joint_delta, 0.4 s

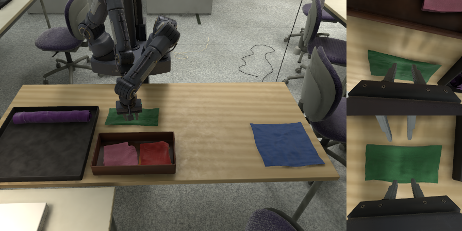R joints -58 57 -32 111 10 16 21, 425 21 60, 27 4 -96, 10 -99 -2, 36. L joints -5 73 23 55 -35 81 -140, 552 36 59, -29 -1 -96, 10 -99 -2, 40. Torso joints 475. Base. Camera 1500 194 927, -74 3 -67, 3 100 1

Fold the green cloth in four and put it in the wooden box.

R445540463486534513573504 L495511509494491507447500 B500500500
